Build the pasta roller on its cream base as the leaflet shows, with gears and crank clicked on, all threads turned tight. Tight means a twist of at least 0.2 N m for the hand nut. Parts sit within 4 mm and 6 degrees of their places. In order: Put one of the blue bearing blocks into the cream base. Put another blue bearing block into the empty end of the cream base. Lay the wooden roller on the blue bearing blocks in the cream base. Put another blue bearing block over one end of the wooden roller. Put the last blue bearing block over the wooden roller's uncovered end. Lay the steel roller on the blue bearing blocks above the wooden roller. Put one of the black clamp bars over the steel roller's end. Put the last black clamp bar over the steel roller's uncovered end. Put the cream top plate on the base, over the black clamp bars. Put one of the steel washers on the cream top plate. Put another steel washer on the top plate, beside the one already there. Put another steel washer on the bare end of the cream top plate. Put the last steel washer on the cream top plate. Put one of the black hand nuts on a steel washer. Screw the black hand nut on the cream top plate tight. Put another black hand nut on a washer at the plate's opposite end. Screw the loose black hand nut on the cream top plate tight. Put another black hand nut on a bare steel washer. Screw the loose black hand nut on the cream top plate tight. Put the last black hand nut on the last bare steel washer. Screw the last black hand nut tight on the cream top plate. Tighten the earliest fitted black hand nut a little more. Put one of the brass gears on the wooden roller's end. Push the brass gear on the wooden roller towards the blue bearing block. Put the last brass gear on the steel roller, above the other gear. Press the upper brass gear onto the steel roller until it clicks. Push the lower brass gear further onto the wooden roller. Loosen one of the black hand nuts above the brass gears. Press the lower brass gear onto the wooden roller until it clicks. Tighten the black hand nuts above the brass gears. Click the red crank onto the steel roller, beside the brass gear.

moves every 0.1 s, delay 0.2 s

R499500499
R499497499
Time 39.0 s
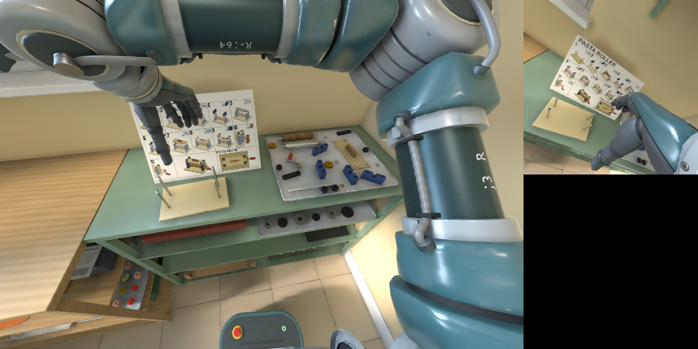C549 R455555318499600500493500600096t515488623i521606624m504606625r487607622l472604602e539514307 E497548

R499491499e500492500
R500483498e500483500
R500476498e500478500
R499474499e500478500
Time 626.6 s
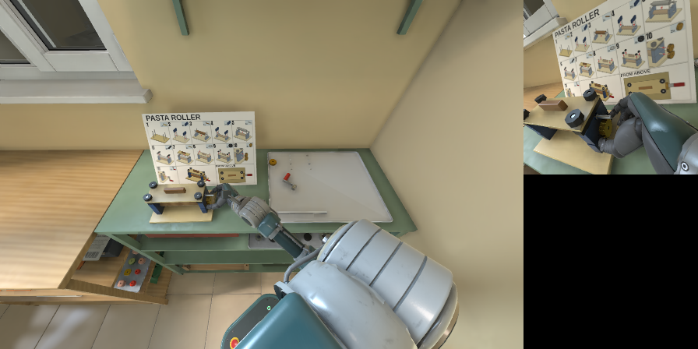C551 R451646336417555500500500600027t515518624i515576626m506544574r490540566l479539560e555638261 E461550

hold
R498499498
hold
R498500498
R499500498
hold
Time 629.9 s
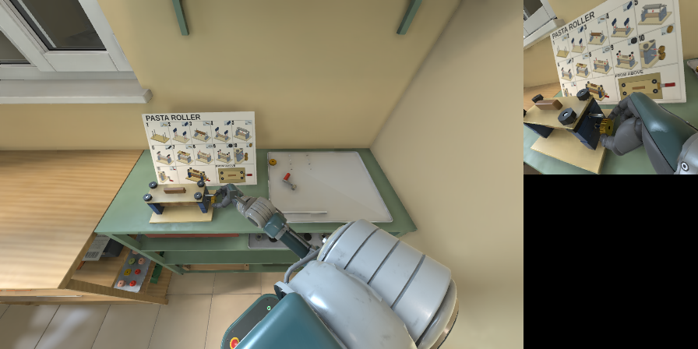C551 R456646336417555500500500600015t515526624i516568625m506545564r490542557l478541552e559636260 E461550

R497499499
R496499499
R496499499
R496499499
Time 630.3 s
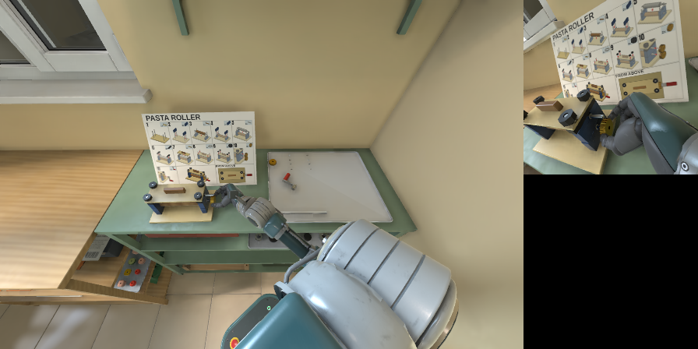C551 R455646336415553499500501600015t515526624i516568625m506545564r490542557l478541552e559636260 E461550

R496499499
R495499499
R495499499
R496500498
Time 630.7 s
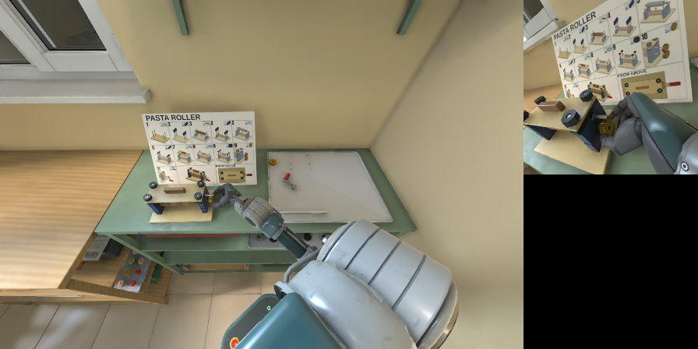C551 R453645336415553499500501600015t515526624i516568625m506545564r490542557l478541552e557637260 E461550

hold
R500499499
hold
R500499499
Rt500504499i500496499
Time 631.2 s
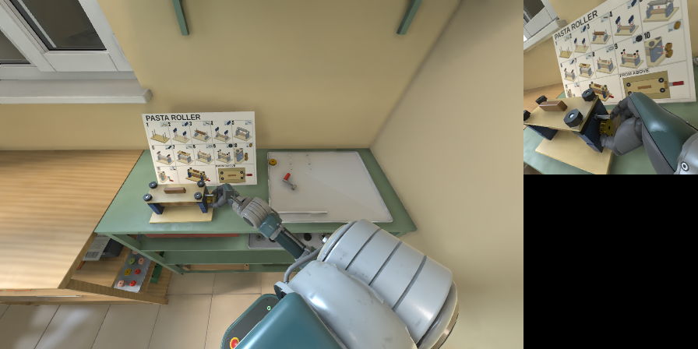C551 R452645336415553499500501600015t515526624i516568625m506545564r490542557l478541552e556638260 E461550

Rt500501500i500499500
Rt500499500i500501500
Rt500498500i500502500
Rt500498500i500502500
Rt500497500i500503500
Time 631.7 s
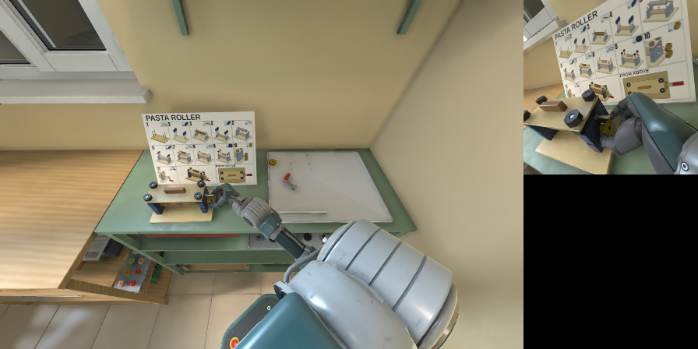C551 R452645336415553499500501600017t515525624i515569626m506545564r490542557l478541552e556638260 E461550

Rt500497500i500503500m500499503r500500502l500499502
Rt500497500i500503500m500499506l500499504
Rm500499507r500499506l500499503
Rm500500506r500500504l501498503
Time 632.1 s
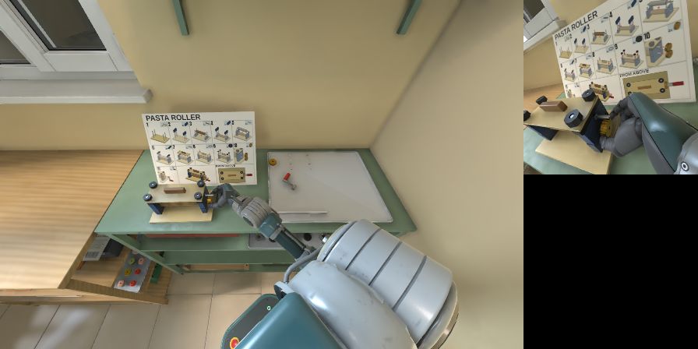C551 R452645336415553499500501600021t515522624i515572625m506544565r490541558l478541552e556638260 E461550

R503500499m500500504r500500504l501499503
R509500498r500500502l501499503
R511501497t501505500i500495500m500500502r500499503l500500503
R508504495
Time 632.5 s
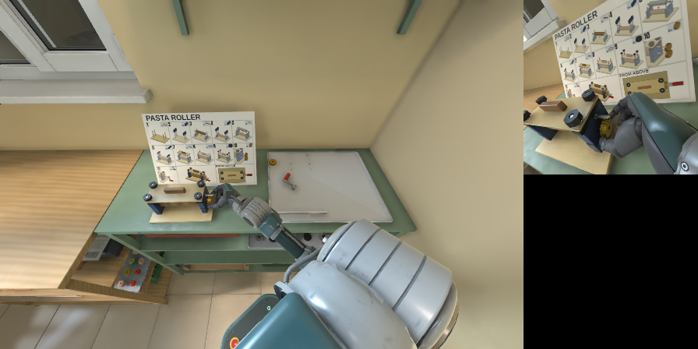C551 R452645336416553499500501600023t515520624i515574626m506543573r490541563l479539557e556637260 E461550

R503505495i500495500
Rt500503500i500494500
Rt500503500
Ri500494500
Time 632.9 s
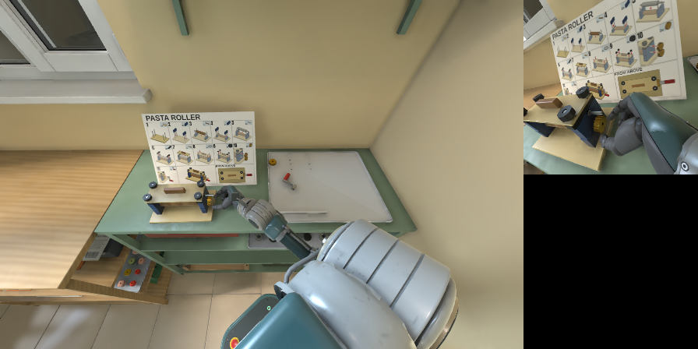C551 R456647335415553500500500600016t515525624i515569626m506543574r490540566l479539560e559636259 E461550

Rt500503500i500494500
Rt499503500i500494500
Rt500503500i501494500
Rt500504500i501494500
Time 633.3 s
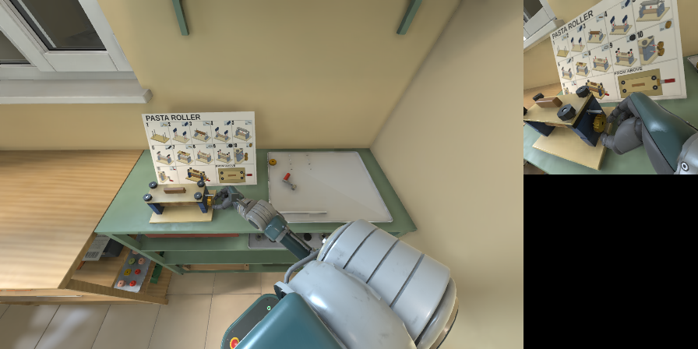C551 R456647335415553499500501600010t515528624i515562626m506543574r490540566l479539560e560636258 E461550

R498500499t500504500i501494500
R496500499t500504500i501494499
R495500499t500504500
R496499499t500504500
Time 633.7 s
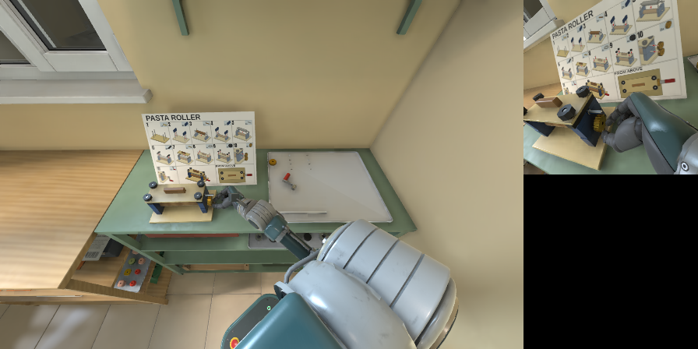C551 R456647335415553500500501600002t515532624i516555626m506543574r490540566l479539560e559636259 E461550

R496499499t500504500i500499500
R500499499t500504500
R502500499t500504500
Rt500505500
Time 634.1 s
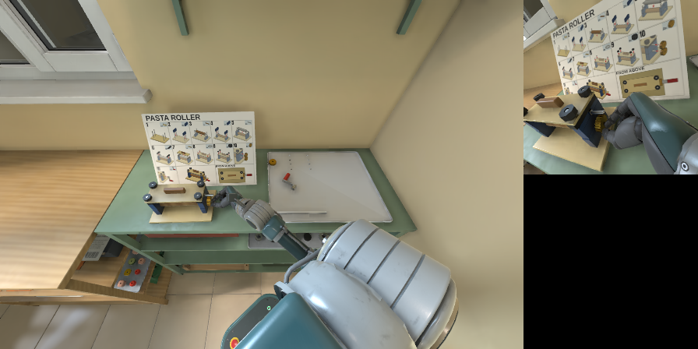C551 R454647335415553499500500600000t515537624i517551625m506543575r490540566l479539560e557637259 E461550

Rt500505500
Rt500504499i500495499m500500499r500500499l500500499
Rt500504498i501494498m500500497r500500497l501501498
R498500499t500504498l501500497
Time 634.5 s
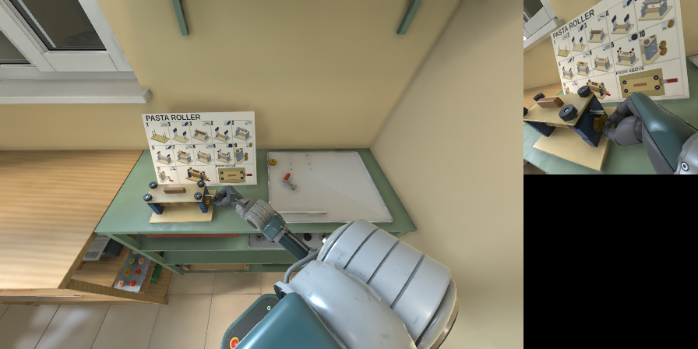C551 R455647335415553499500501600000t515540625i517552626m506543575r490540566l479539560e558637259 E461550

R493502499m500500497r500500497l501500497
R489504499m500500497r500501498l500500498
R487506498m500500497r500501498
R485508497l500501499
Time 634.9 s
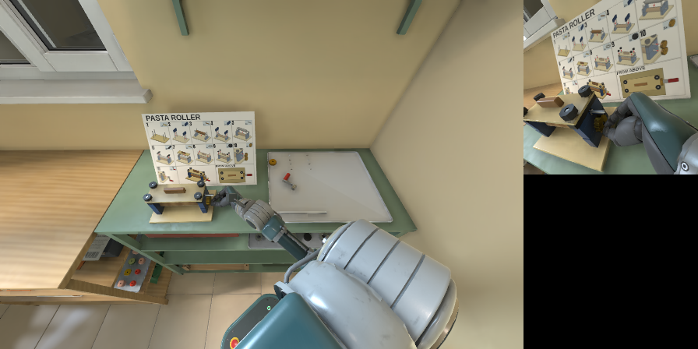C551 R454647335416554500500500600000t515539624i517550625m506544571r490540563l479539557e557637259 E461550

R482510497
R480512496i500499500
Rt501507498i500501500
Rt501507498
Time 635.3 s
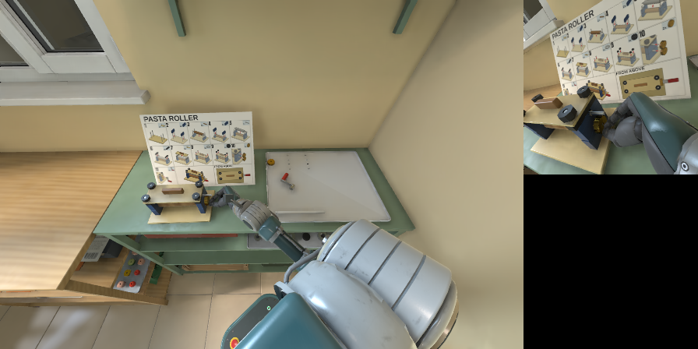C551 R451648336415553501501499600000t514537625i518547624m506544569r490541561l479540555e552638258 E461550

R482507496499499500500t502522491i503487493
Rt506540478i507469480m500500499r500500499
R489500497t509550464i511457464m500501498r500501498l500501498
R504492497t509547466m500500497r500500497
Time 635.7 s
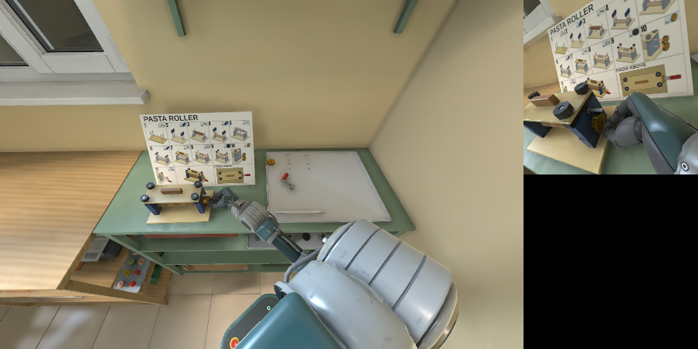C551 R449651335416554500501501600000t514538624i517548624m506544569r490541561l479540555e551638257 E461550

R517486498t510546467m500500497r500501497l500501498
R517487500t513534475i509465469m500500497l500501498
Rt511524483i502490491m500499499r499501498l500501498
R502499499t511523484i502491492m500499499r499501498
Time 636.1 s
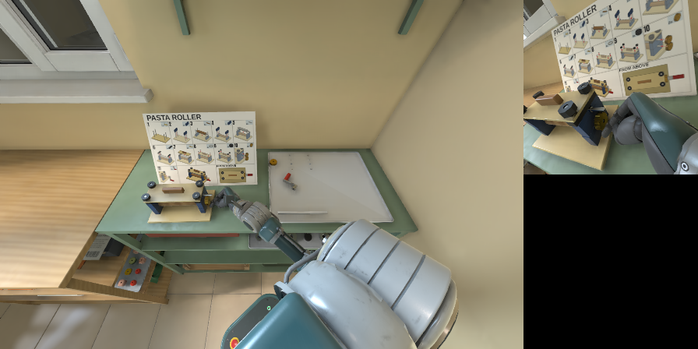C551 R453648335415553500500501600000t510560613i523521608m506546565r490541558l478541553e557637258 E461550

Ri502489490m500498500
Ri503487488m500498500
Rt508519486i503489489m500498500r500501499l500500499
R500500499t506513492i503493494m500500499r500501498l500501498
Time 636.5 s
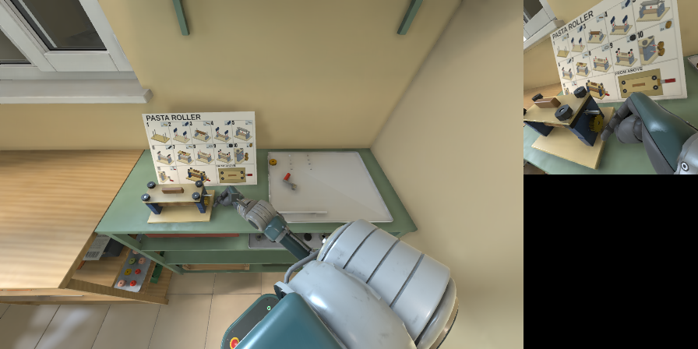C551 R456647335415553500500500600000t511563613i522523610m506549565r490543556l478542551e559636258 E461550

R501500500t505506497i502499500m500501498r500501498
Rt503499501i500506506m500501498r500501498l500501498
Rt502493503i498510507m500501498r500501498
Rt502486506i500515508r500501498l500501498
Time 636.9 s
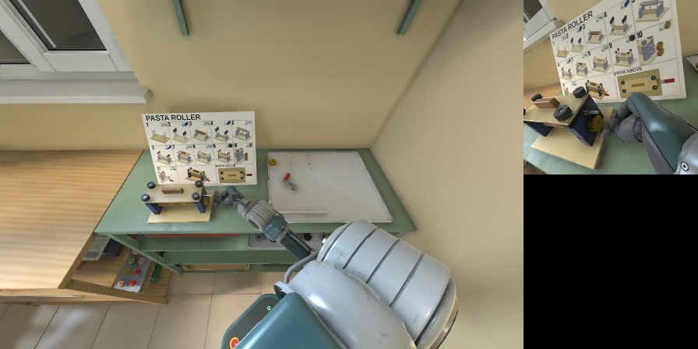C551 R456647335415553500500500600000t512562613i522526613m506551566r490544554l478543549e559636258 E461550

Rt501481508i500517508m500499498r500501499l500500499
Rt499482506i500519508m501499499r500501501l500499501
Rt499483504i501520507m501496503r500499503l501498504
Rt499480503i500522505m500495507r500498506l502496507
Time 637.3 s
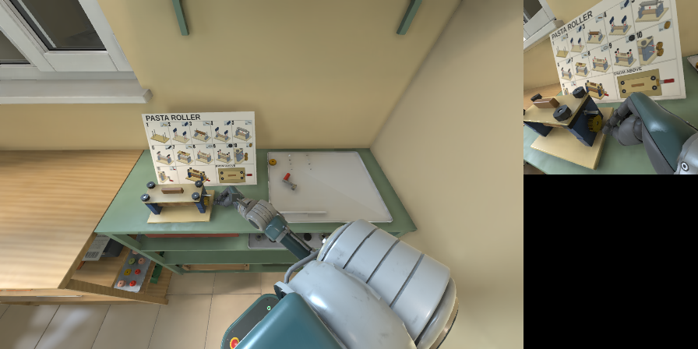C551 R456647335415553500500500600000t510550619i520540622m506550565r490544553l477544548e559636258 E461550

Rt502481503i499520503m500495509r500497510l501497507
Rt504488502i498513500r500498506
Ri498506499l500500503
Rt503499501i498501499r500500502
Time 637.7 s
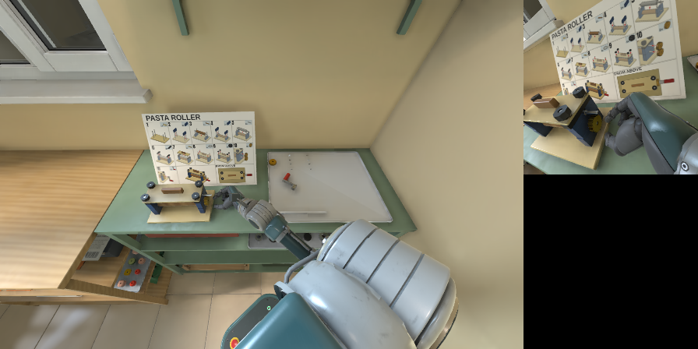C551 R456647335415553500500500600011t510528622i520565628m506544572r490541561l478539555e559636258 E461550

Rl501500502
Rt501501501i498499500r500500502
Ri498499499r500500502l500500502
Rt501501500
Rt501501500
hold
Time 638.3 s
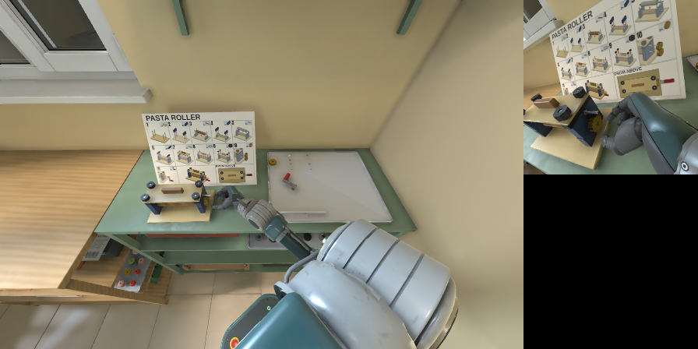C551 R456647335415553500500500600014t514526624i516567626m506544574r490541565l478539559e559636258 E461550

hold
Ri499500500
R499499498
Rt501500500
R499500499
R499500499
hold
Rt500501500i500498500
R498499498t500506500i500495500
R495499497t500509500
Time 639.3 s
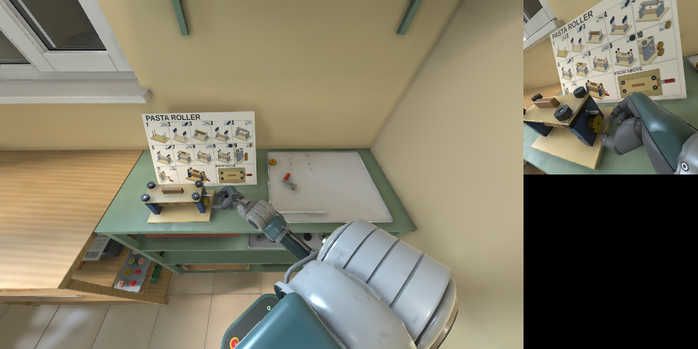C551 R456647335415553500500500600013t515527624i515567626m506544574r490541566l478539559e559636258 E461550

R493499497t500503500i501495500
R494500497t500503500i501495500
R496500497t500503499i500495499
R499499498t502518494i503482493m500500498r500500498l501500499
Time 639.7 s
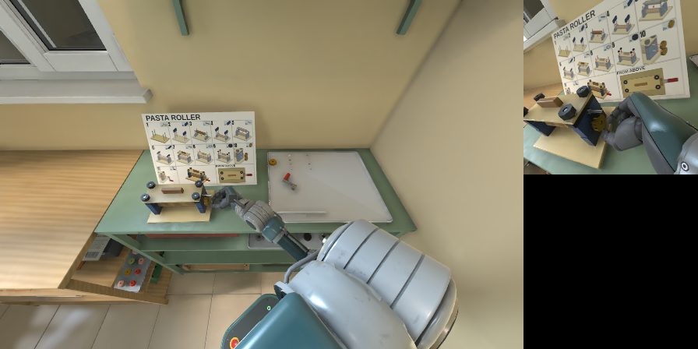C551 R454647334415553500500500600004t515533624i516561626m506544574r490541566l478539559e557637257 E461550

R500499499t500502500i500500501m500500501r500500501l501500500
Rt501507498i502492497m500500499r500500499l501500500
Rt499494502i499505502m500500501r500500501l500500501
Rt500496502
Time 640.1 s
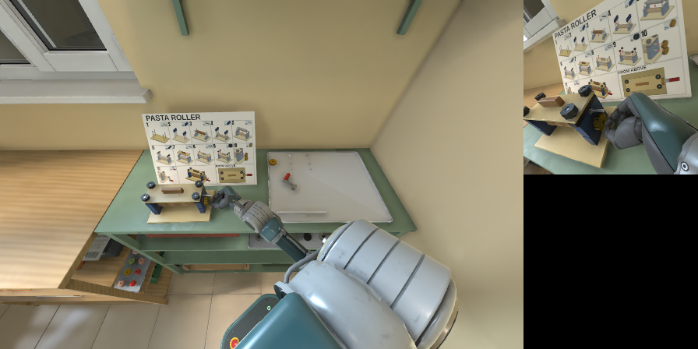C551 R453647334415553500500501600000t515540623i517554625m506544574r490541565l479539559e557637257 E461550

hold
R499500501
R498500503
R497500503
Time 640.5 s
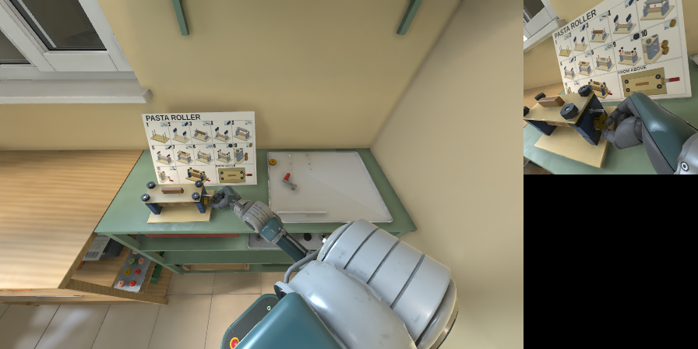C551 R453647334415553500500501600000t515536624i516557626m506544574r490541566l479539560e557637257 E461550

R497500501
R496500499
R496500498
R500500499
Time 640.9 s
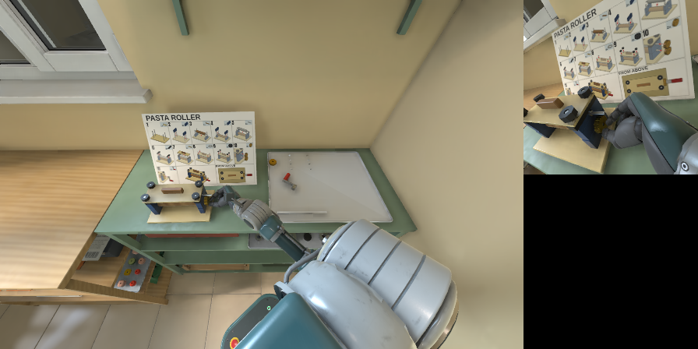C551 R452647335415553500500501600000t515536625i516557626m506544574r490541566l479539560e556638258 E461550

R500500499i500501500
hold
hold
hold
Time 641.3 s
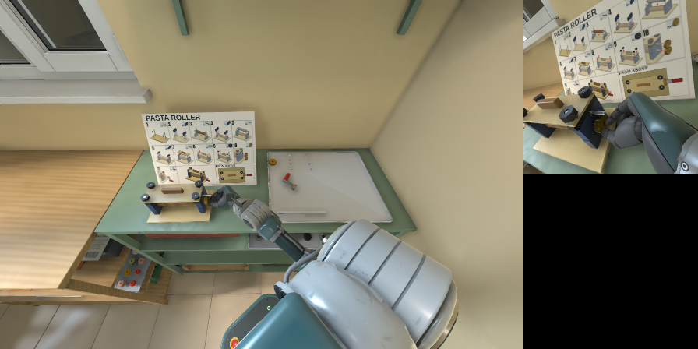C551 R452647335415553500500501600000t515536625i516558626m506544574r490541566l479539560e555638258 E461550

hold
R492504498
R485508498
R481511497
R477513496e488503504
